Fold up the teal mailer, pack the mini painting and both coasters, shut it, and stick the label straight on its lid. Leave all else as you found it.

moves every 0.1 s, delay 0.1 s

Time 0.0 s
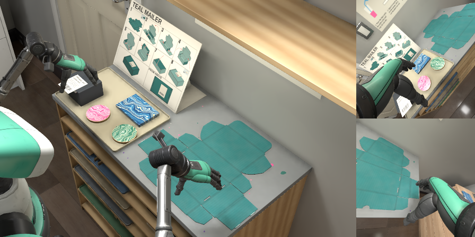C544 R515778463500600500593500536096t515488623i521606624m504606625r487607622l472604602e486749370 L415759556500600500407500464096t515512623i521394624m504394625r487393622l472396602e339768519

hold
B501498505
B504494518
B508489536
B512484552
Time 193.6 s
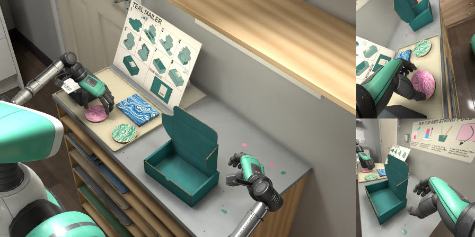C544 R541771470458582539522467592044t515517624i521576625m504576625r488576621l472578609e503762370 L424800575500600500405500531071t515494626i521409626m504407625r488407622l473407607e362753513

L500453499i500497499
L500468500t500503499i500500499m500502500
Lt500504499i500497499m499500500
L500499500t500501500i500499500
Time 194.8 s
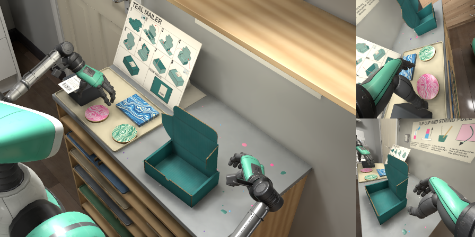C544 R541771470458582539522467592044t515517624i521576625m504576625r488576621l472578609e503762370 L423791575500600500404500529096t515517620i521393624m504389622r487388619l472393600e359750514

L498516499500498500500i500495497l500497498
L499515499500498500500l499497498
L499515499500498500500
L499516500500498500500l500499499
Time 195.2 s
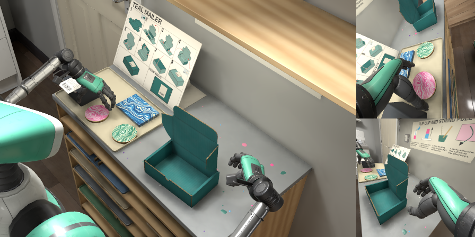C544 R541771470458582539522467592044t515517624i521576625m504576625r488576621l472578609e503762370 L423798575500600500403500525096t515519620i520392623m504388622r487387618l472390598e358752513

L499518500500498500500
L499519499
L500516500
L500511500
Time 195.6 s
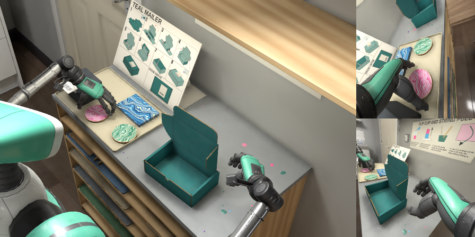C544 R541771470458582539522467592044t515517624i521576625m504576625r488576621l472578609e503762370 L422805575500600500403500523096t515519620i520392623m504388622r487387618l472390598e358754512

L500508500
L500507500
hold
L500501500
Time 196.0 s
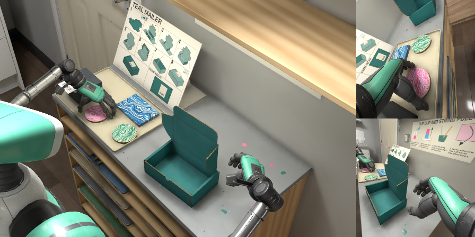C544 R541771470458582539522467592044t515517624i521576625m504576625r488576621l472578609e503762370 L423809575500600500403500523096t515519620i520392623m504388622r487387618l472389598e359755511

hold
Lt500493503i501507502m500505503r500505503l500505504
Lt500488504i501513502m500510503r500510504l500509506
Lt500488504i500513501m500511503r500511503l500510506
Li500510500m500511502r500511501l500510505
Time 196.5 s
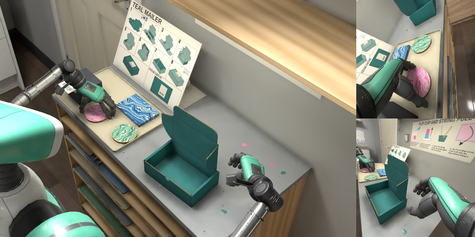C544 R541771469458582539522467592044t515517624i521576625m504576625r488576621l472578609e503762370 L423809575500600500403500523096t515511623i521401626m504393624r488394621l472396602e360755511

Lt500496501i500503500m500510501r500511500
Lt500507498m500502501r500506500l500503502
Lt500500499i500505501m500501501r500505500l500504502
Lt500492501i500509501m500500501
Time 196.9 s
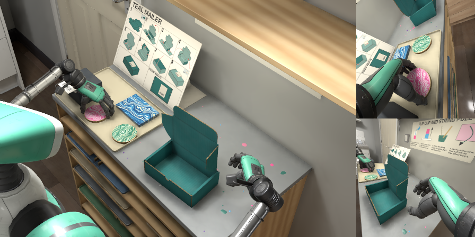C544 R541771469458582539522467592044t515517624i521576625m504576625r488576621l472578609e503762370 L423808575500600500403500523093t515510623i521405625m504399625r488405621l472403606e359755511

Lt500480504i500512500m500510500
Li500515499m500511500r500507500l500506502
Lt501483504i499516499m500512500r500507500l500506502
Lt501482504i499517500m500505501r500507500
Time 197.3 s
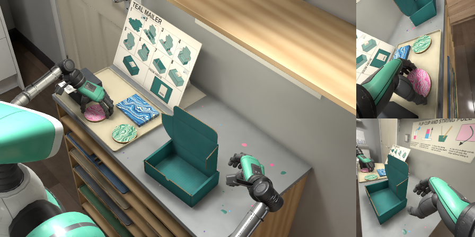C544 R541771469458582539522467592044t515517624i521576625m504576625r488576621l472578609e503762370 L423808575500600500403500523086t514508624i522408625m504405625r488410621l472409608e359755511

Lm500503500r500502500
Lt502479504i499514500m500501500l500501500
hold
L499503500500500499500t502480504
hold
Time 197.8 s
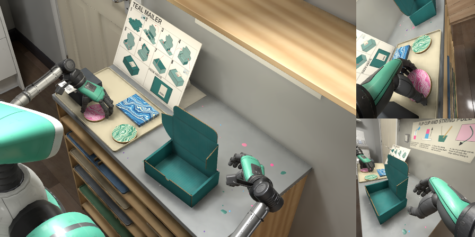C544 R541771469458582539522467592044t515517624i521576625m504576625r488576621l472578609e503762370 L423808575499600501403499523086t515509624i521409625m504406625r487411621l473413609e359755511

L500503500499500498500
L500503500499500497500
L500501500
L500500499t501481504
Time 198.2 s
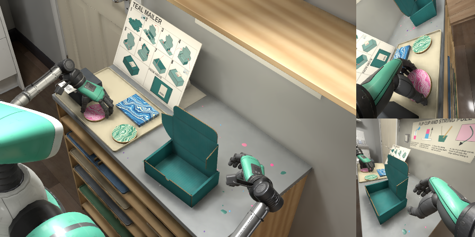C544 R541771469458582539522467592044t515517624i521576625m504576625r488576621l472578609e503762370 L423808575501600500403501523086t515509624i521410625m504406625r487411621l473413609e359755511

L500499499
L500497499
L500495500
L500492500
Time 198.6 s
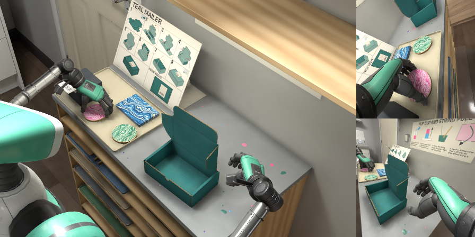C544 R541771470458582539522467592044t515517624i521576625m504576625r488576621l472578609e503762370 L423807575502600500403502523086t515509624i521410625m504406625r487411621l473413609e359755511

L499491500t500484503i500512500m500503500r500502500
L499492500t500489501i500508500m500505500r500503500l500502500
L500493500t500493500i500497501m500505500r500497500l500494498
Lt500494499m500504500
